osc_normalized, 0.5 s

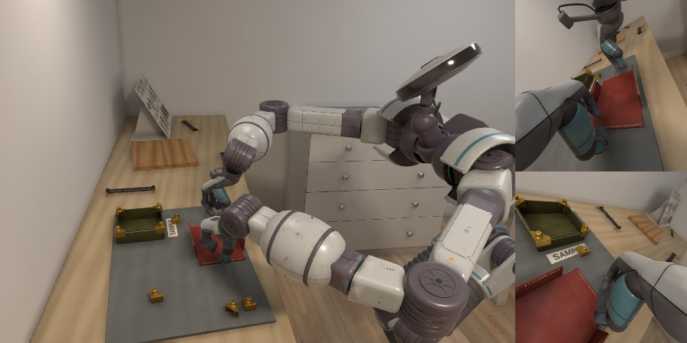R 765 -176 36, -5 16 -99, 43 -89 -16, 8, tips 24 38 133, 26 79 136, 8 54 93. L 810 43 36, 5 -14 -99, -42 89 -15, 9, tips 24 -38 133, 26 -79 136, 8 -54 93. Base. Camera 995 1091 744, -25 -89 -39, -96 26 3

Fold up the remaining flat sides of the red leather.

[0.003, 0.031, -0.124, 0.000, 0.000, 0.000, 0.86, 0.000, 0.000, 0.000, 0.000, 0.000, 0.000, 0.000, 0.000, 0.000, 0.003, -0.030, -0.129, 0.002, -0.001, -0.002, 0.85, 0.000, 0.000, 0.000, 0.000, 0.000, 0.000, 0.000, 0.000, 0.000, 0.000, 0.000, 0.000]
